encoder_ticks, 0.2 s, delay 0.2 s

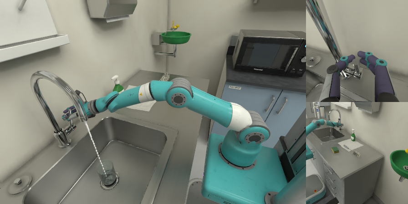R joints -12 58 54 116 13 -35, 775 193 1038, 89 37 -27, 38 -92 0, 7, tips 0 -11 120, 10 8 120, -10 12 122. Torso joints 524. Camera 235 493 1429, 33 -76 -57, -92 -38 -2
1911,2707,2658,3365,2198,1644,7,0,-11,120,10,8,120,-10,12,122,524

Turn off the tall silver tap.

1927,2562,2920,3595,2279,1347,25,0,-20,122,10,19,123,-10,19,123,524
